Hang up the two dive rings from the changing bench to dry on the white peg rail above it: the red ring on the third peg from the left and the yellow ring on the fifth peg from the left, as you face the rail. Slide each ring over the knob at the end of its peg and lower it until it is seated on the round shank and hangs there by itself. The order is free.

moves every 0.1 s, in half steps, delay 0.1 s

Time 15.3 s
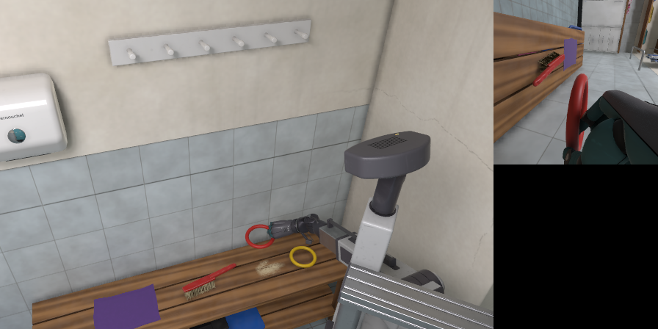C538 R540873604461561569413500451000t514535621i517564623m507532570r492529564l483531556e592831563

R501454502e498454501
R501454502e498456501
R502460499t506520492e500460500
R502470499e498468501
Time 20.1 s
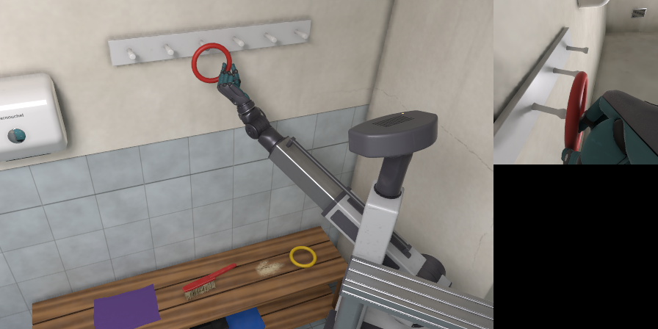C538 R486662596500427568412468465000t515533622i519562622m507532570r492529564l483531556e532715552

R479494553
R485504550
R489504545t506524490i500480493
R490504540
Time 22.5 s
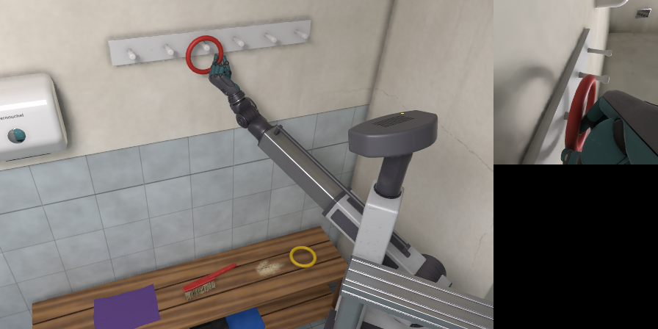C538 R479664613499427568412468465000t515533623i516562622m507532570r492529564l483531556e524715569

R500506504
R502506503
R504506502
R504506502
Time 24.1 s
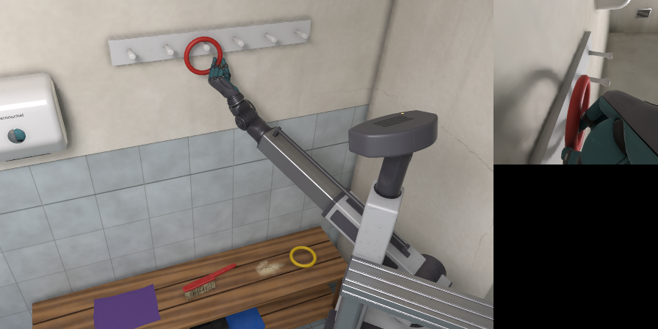C538 R478667613500427568412468465000t515534622i518564623m507532570r492529564l483531556e523717570

R504498500t500499500i501500500r499500500l500500501
Rt500499500i501500500r500500501l500500501
Rt500498500i500502500r501500500
Rt500493499i500506500m500500504r500500503l501500504
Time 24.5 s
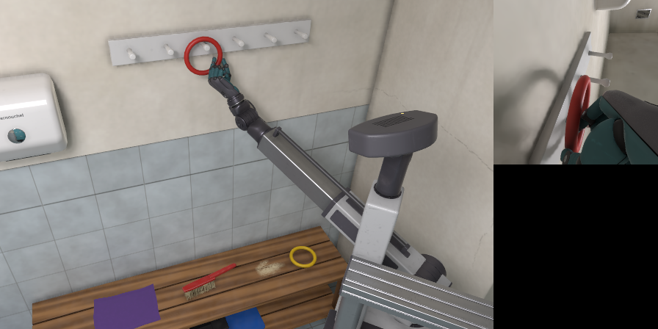C538 R478667613499427568412468465002t515531622i519565623m507532570r492529565l483531556e523717570

Rt500492499i498507500m500502510r499501505l500500504
Rt500494500i497505500m500502511r499501505l500500507
Rt500498500i497502500m500502510l499501509
Ri498499500m499502507r500501503l500501506
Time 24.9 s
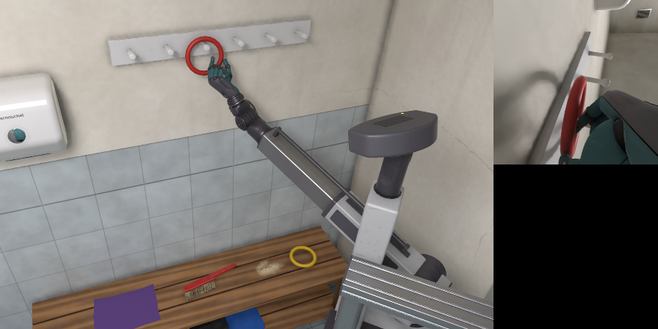C538 R478667613499427568412468465014t515524622i517572623m507534580r492530570l483531562e523717570

Rm500501503r500501503l500501504
Rm500501503r500501503l500501502
Rm500501502r500501503l500501502
Rr500501503l500501502
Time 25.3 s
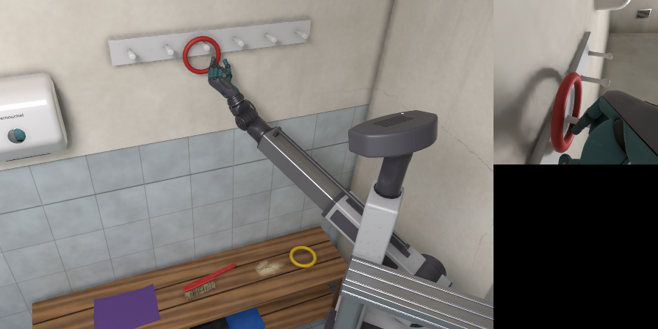C538 R478667613499427568412468465013t515525622i515571623m507535585r492531574l482532567e523717570

hold
Rr500500502l500500503
R506500499t500497500i500503500
R512508481t500494500i500505500
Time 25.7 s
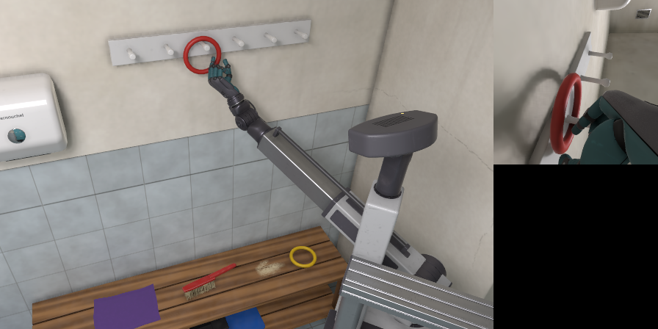C538 R478667613499427568412468465014t515525622i515571623m506536586r492532577l482533569e523717570

R520520463
R532538447499496498500
R543556439500492496500
R555572446501488493500
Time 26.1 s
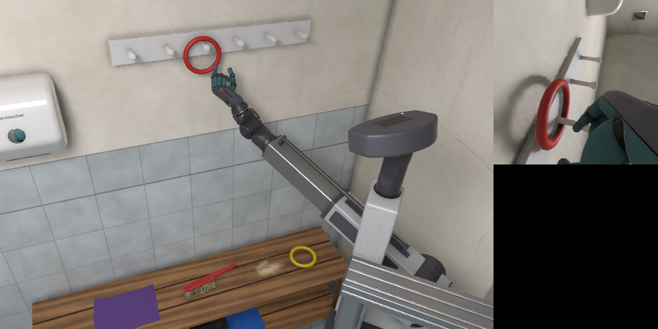C538 R483673604497427568412469463022t515519622i515575623m506536586r492532578l482533570e527722563

R559584462501484490500
R562592479499482487500
R563594490497482483500
R563596497494484481500
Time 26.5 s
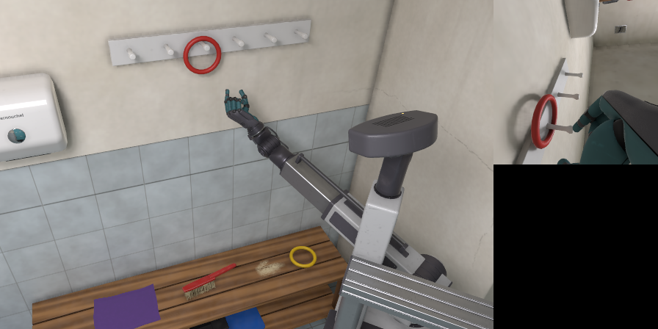C538 R494692596483428567415476453022t515519622i515575623m506536586r492532578l482533570e544736556

R562596504491486480500
R562594508488486479500
R561594511487488477500
R560594512484488477500
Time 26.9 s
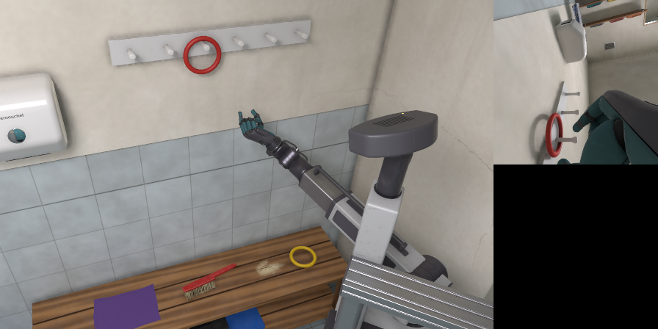C538 R506713596465437569418485445022t515519622i515575623m506536586r492532578l482533570e562749556

R559592515482490476500
R559590515479492475500
R559592515476492474500
R557592516474494474500
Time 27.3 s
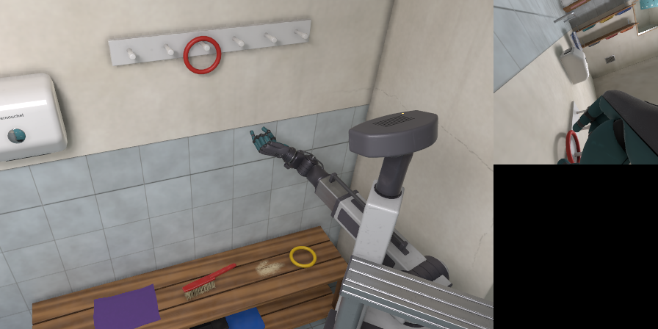C538 R518734599450454574420492441022t515519622i515575623m506536586r492532578l482533570e578758556

R557590516474496474500
R557588516472496475500
R555586515469498474500
R552584514469500474500
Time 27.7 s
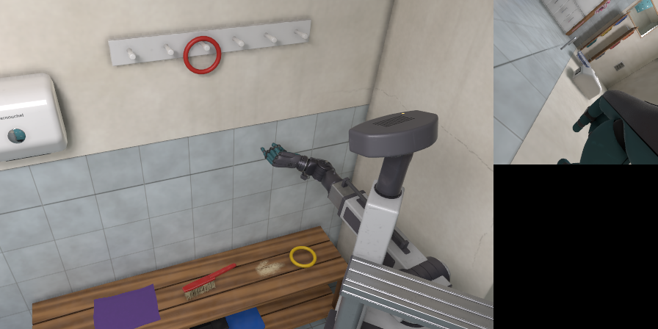C538 R529755602441480578421496439022t515519622i515575623m506536586r492532578l482533570e592764557

R549582514469502474500
R549580514468504477500
R547578515468506477500
R546576513468506477500
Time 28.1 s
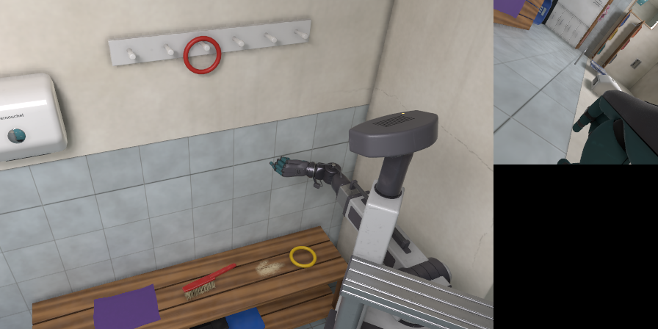C538 R540774605441508581419496442022t515519622i515575623m506536586r492532578l482533570e601768557

R544574512468508477500
R545574514468510477500
R542572513469510478500
R542570513469512478500
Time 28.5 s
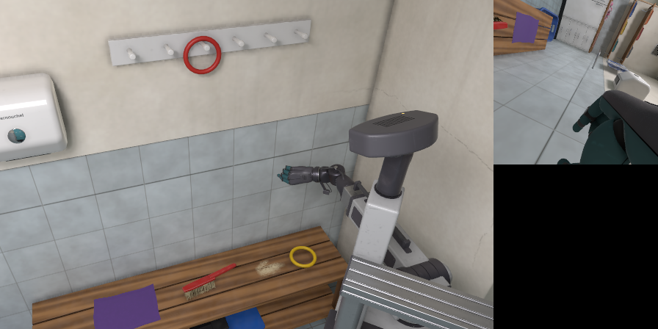C538 R549791607450536579415498447022t515519622i515575623m506536586r492532578l482533570e606771559

R542572513469514478500
R546580516471514482500
R550588515476512486500
R555594515486506492500
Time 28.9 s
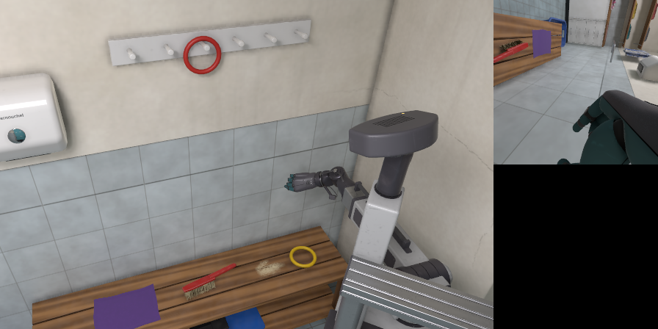C538 R559809610464558573410499456022t515519622i515575623m506536586r492532578l482533570e608775563

R555596515495502496500
R555596515
R555598515
R556598514
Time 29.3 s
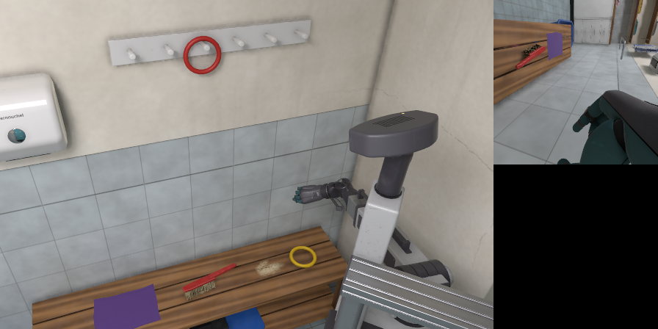C538 R570830613466562571410500457022t515519622i515575623m506536586r492532578l482533570e616790566

R556596514
R555596515
R553598516
R550600515
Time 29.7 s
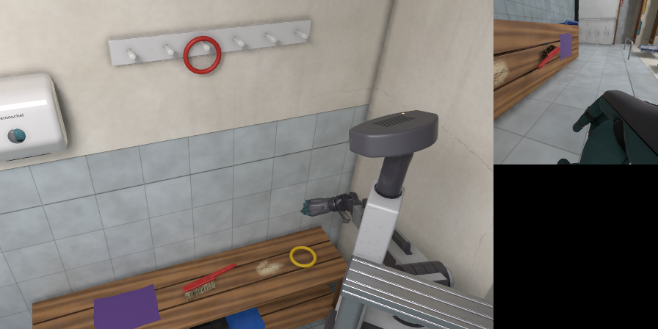C538 R582851616466561571410500457022t515519622i515575623m506536586r492532578l482533570e625807570

R547602515
R544604517
R541604516
R537604516
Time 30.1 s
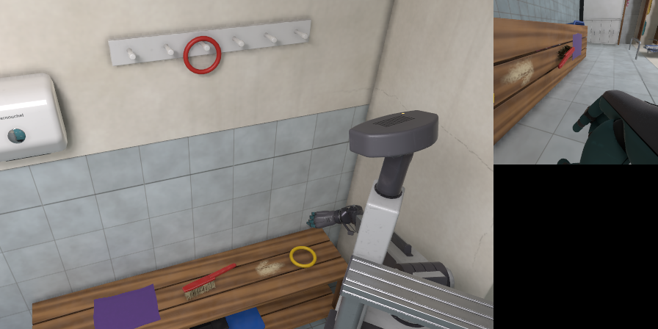C538 R591874619466561571410500457022t515519622i515575623m506536586r492532578l482533570e633826574

R534606515
R528608516
R523608517
R519608517
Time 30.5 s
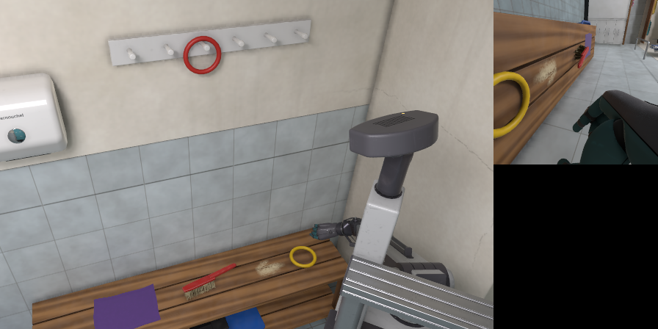C538 R598897622466561571410500457022t515519622i515575623m506536586r492532578l482533570e639847579

R512608516
R504602516
R502592515
R499572510
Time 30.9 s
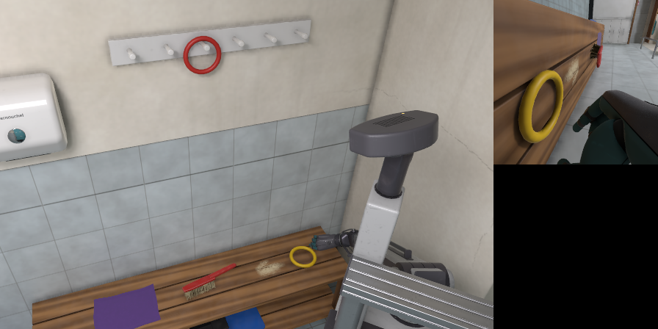C538 R599920626466562571410500457022t515519622i515575623m506536586r492532578l482533570e641868584

R497550506
R499524503
R501506502
hold
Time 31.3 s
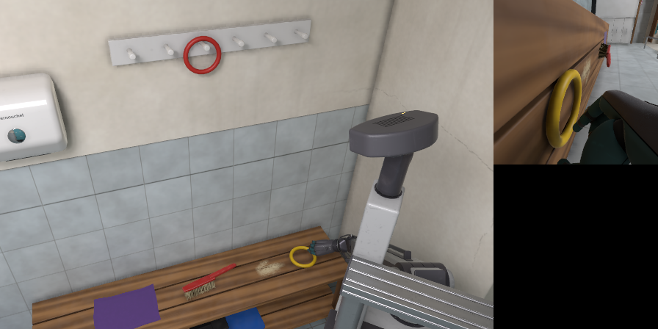C538 R599929627466562571409500457022t515519622i515575623m506536586r492532578l482533570e640878586

hold
hold
hold
R500500500
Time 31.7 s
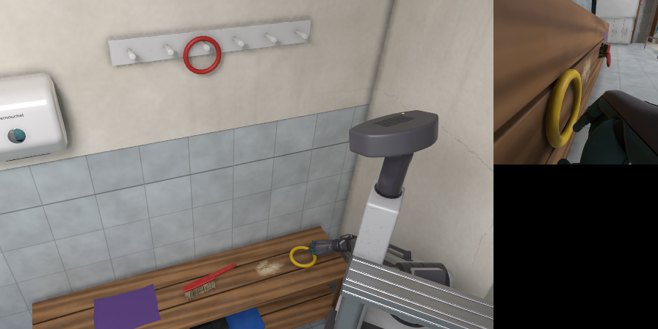C538 R599929627467562571410500457022t515519622i515575623m506536586r492532578l482533570e640878586

R499500498
hold
hold
hold
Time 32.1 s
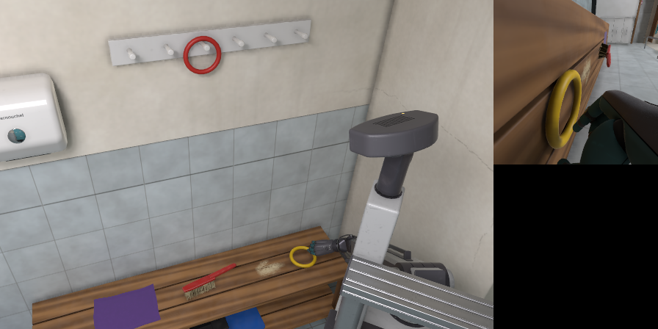C538 R599929627467562571410500457022t515519622i515575623m506536586r492532578l482533570e640878586

R500502500i500501500
R501506497t500506500i500495500m500500499r500500499l501500500
R501510497t500501500i499500500m500500501r499500500
R501512497t500503500i500497500m500500501
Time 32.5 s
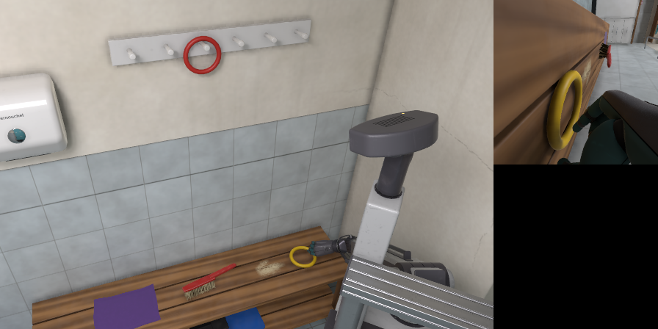C538 R599930626467562571410500457019t515521622i515574623m506536586r492532578l482533570e640879586

R501510497t500499500i500501500m500500501l500500501
R501510497
R501510497
R501510497t500501500
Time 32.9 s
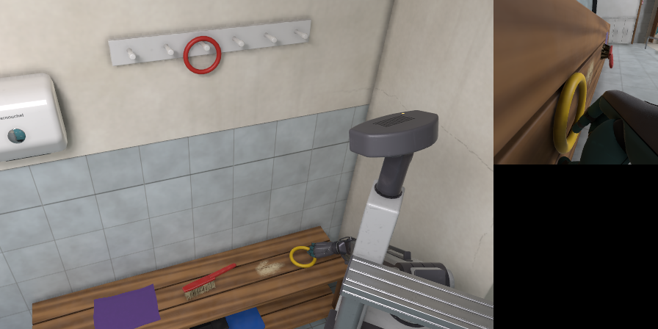C538 R598932626466562571410500457019t515521622i515574623m506536587r491532578l481532570e640881585

R502510499t500507499i500493499m500500498r500499498l501500499
R500510500t500501500i500499500m500501500r500500499l501500500
R500512500t500504500i500496500m500500499
R502512499t500498501i500504501m500500501
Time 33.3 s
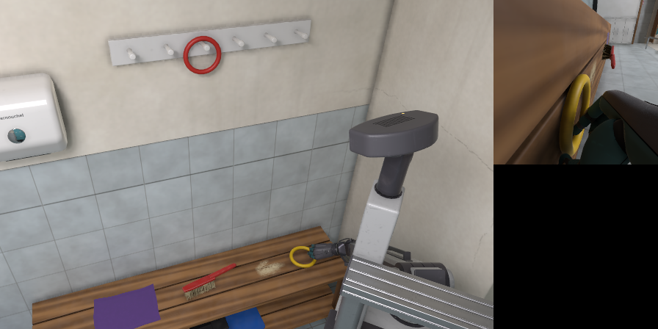C538 R598935625466562571410500457014t515524621i515571623m506536586r491531578l482532570e640883585

R503512501t500499500i500501500
R503510501t500498500
R500500500
Rt502498501i500499500
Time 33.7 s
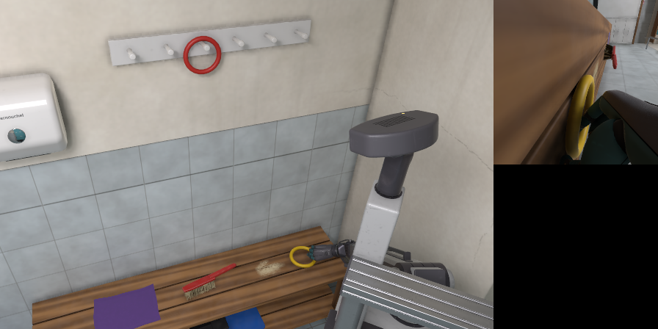C538 R599936625466562571409500457015t513524621i515573623m506536587r491532578l482532570e640885585

hold
R503500501
hold
hold
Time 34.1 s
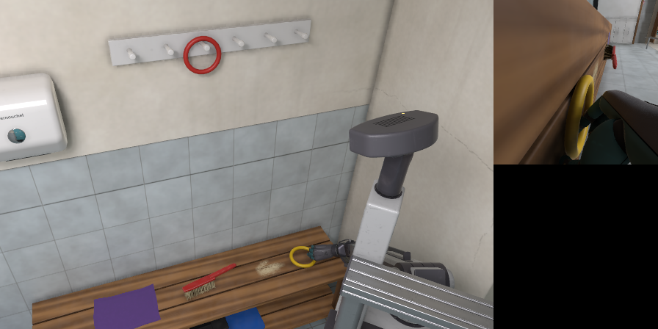C538 R598936625467562571410500457015t514523622i515572623m506536587r491532578l482532570e640885585

hold
Rt501503500i500496500
Rt501505500i500495500
Ri500495500
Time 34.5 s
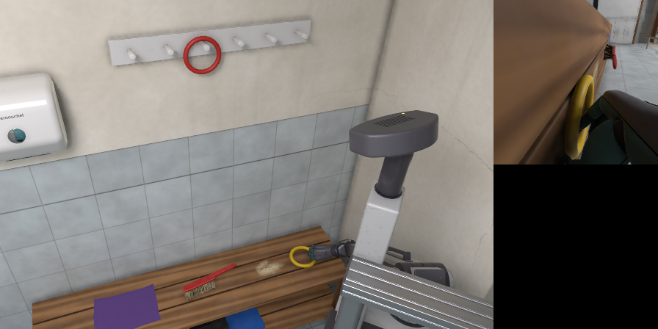C538 R599936625467562571409500457014t514524622i515570623m506536587r491532578l482532570e640885585

Rt501505500i501494499
Rt501504500i501495499
Rt501504500
Rt501505500i500501500
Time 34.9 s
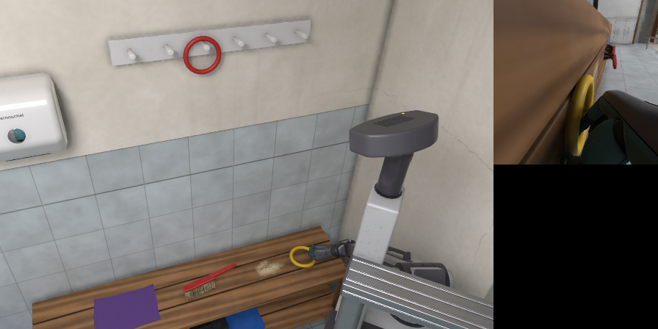C538 R599936625467562571409500457006t514529622i516563622m506536587r491532578l482532570e640885585

Rt501505500i499503501
Rt501506500
Rt501506499
Rt501506500i500497500
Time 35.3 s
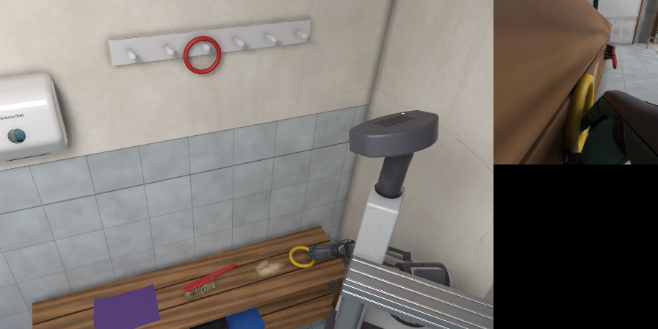C538 R599936625467562571410500457003t514533622i515566623m506536587r491532578l482532570e640885585

Rt502504498i501495499
Rt502512495i502486497m500499497r500499496l501500498
Rt503519492i503480495m500498496l502499496
R500494500t502512496i501488498m500498496r501499496
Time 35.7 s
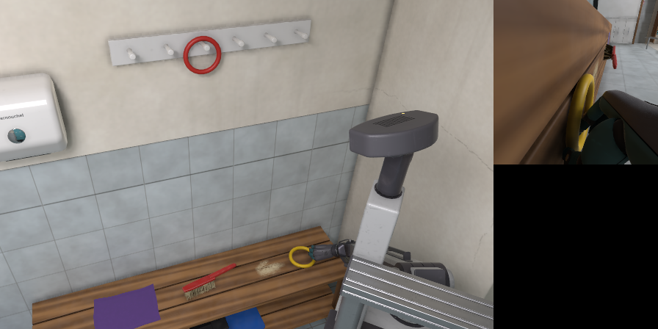C538 R598936625467562571410500457001t514534622i516564622m506536586r491531577l482532569e640885585

R500486500t502510497i501492499m500498496r501499496l502499496
R503474501m500498496r500499496l501499496
R503462501m500498496r500499496
R500452500m500499496r500499496l501500496
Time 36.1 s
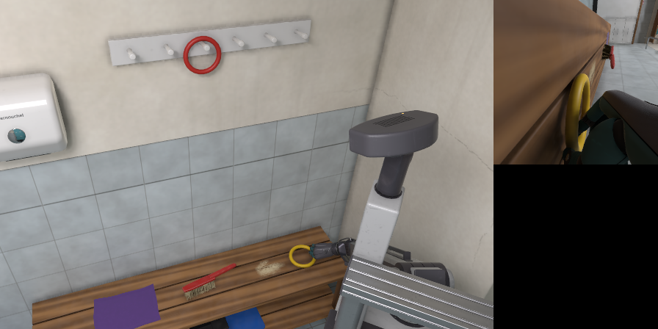C538 R599932625467562571410500457000t513534622i516564622m506533581r492530573l483531564e640882585

R500446500t503513496i501490498m500499496r500499496l501500496
R502458499t504515494i502487497m500499496r500499496
R503480501t504517493i502485496m500499496r500499496l500500497
Rt504519492i502483495m500499496r500500496
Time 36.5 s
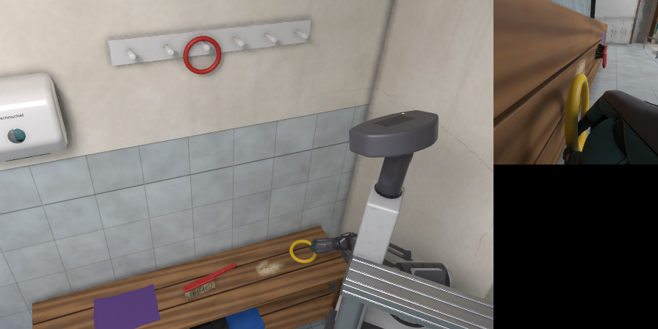C538 R599923625467562571409500457000t513535622i516564622m507532576r492529568l484530559e640873584

Rt504520491i503480494r500500496
Rt505521491i504478494m500500497
R497484499t505520491r500500497l501501500
R494462497m500501498
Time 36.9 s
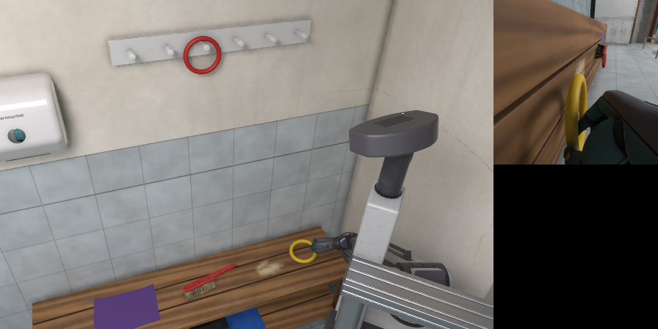C538 R599923625467562571409500457000t513536621i517564623m507531572r492528565l483530557e640873584

R490436494
R484414493
R482398492
R482394492
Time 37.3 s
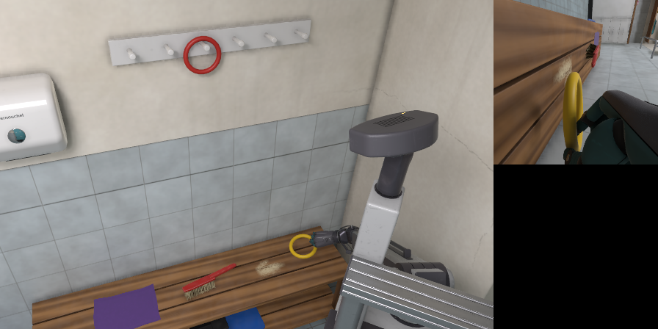C538 R596908624467562571409500457000t513534621i518562622m507532571r492529564l483531557e638861582

R482392492t507522491i501481494m500500499
R482390492
R482390492
R482390492
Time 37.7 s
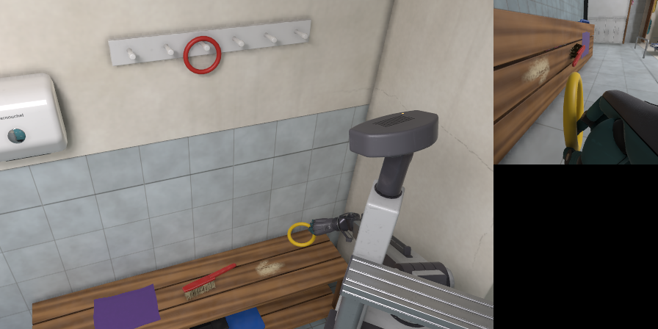C538 R591884622467562571409500458000t514535621i518563623m507532570r492529564l483531557e634841579

R480392493
R480392493
R482390492
R482390492
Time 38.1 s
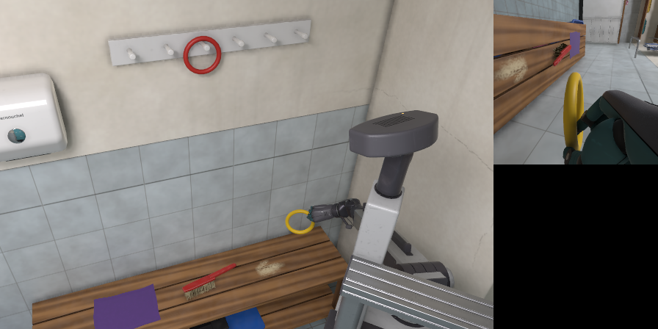C538 R587861621467562571409501458000t514535621i518563623m507532570r492529564l483531557e630820576

R481392490t507521491
R482392492
R483392494505500504500
R481392495510498506500
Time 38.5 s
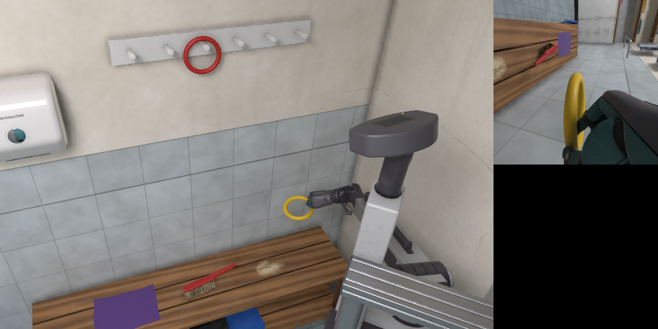C538 R582838619467562571409501458000t515535621i518563623m507532570r492529564l483531557e627800573

R483396494518498511500
R483400494526498517500
R484404495531498522500
R484406495533500522500
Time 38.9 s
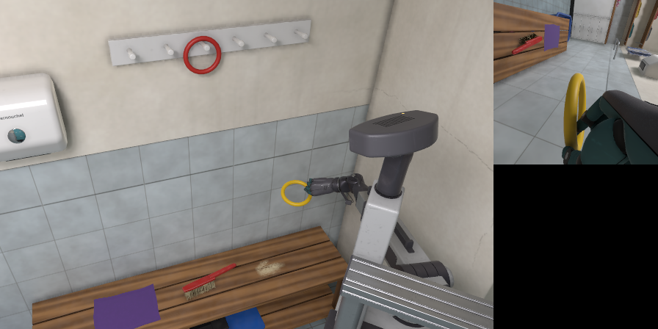C538 R578815617461548579410499456000t515535622i518563623m507532570r492529564l483531557e625786568

R485406494533500522500
R485404494533500522500
R484404495534502524500
R484402495534504524500t507521491
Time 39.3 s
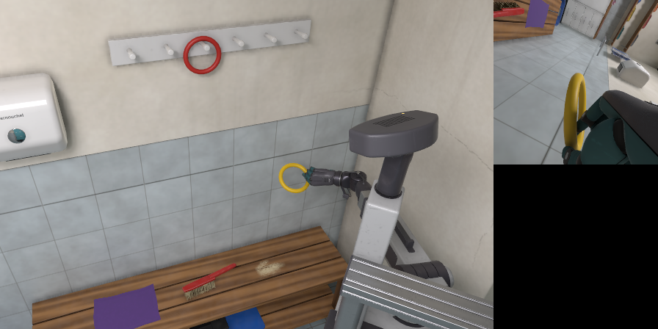C538 R574793616456522587410496456000t515535622i518563623m507532570r492529564l483531557e625779562

R484400495533504522500
R484398495532504523500
R483398494532506523500
R481396495532506523500
